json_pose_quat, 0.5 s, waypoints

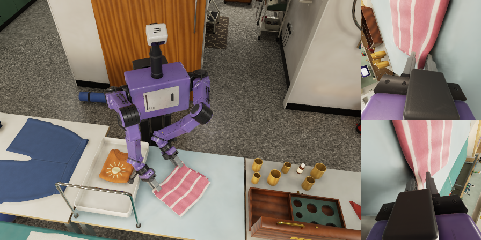R 467 -137 828, 60 39 -70, 58 38 72, 26. L 359 26 829, 60 39 -70, -58 -38 -72, 29. Base. Camera 1223 -272 2215, -64 22 -73, 32 95 1
{"right": {"position": [0.467, -0.137, 0.828], "rotation": [0.186, 0.437, 0.811, 0.341], "gripper": 0.026}, "left": {"position": [0.359, 0.026, 0.829], "rotation": [0.343, -0.810, 0.438, -0.186], "gripper": 0.029}, "base": [0.000, 0.000, 0.000]}

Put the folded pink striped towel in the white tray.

{"right": {"position": [0.448, -0.149, 0.855], "rotation": [0.188, 0.441, 0.809, 0.340]}, "left": {"position": [0.342, 0.016, 0.855], "rotation": [0.343, -0.808, 0.443, -0.184]}}
